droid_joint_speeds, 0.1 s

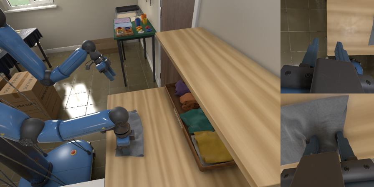R joints 0 25 72 0 -97 6, 587 -210 13, 1 1 -100, -9 -100 -1, 44. L joints 4 8 115 6 -99 -12, 544 227 136, 42 -7 -91, -18 -98 0, 39. Torso joints 662. Base. Camera 645 -606 668, 6 76 -65, 99 -14 -8

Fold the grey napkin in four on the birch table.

[-0.03, 0.05, -0.08, 0.01, -0.04, 0.03, 0.63, 0.00, 0.00, 0.00, 0.00, 0.00, 0.00, 0.58, 0.000, 0.000, 0.000, 0.00]
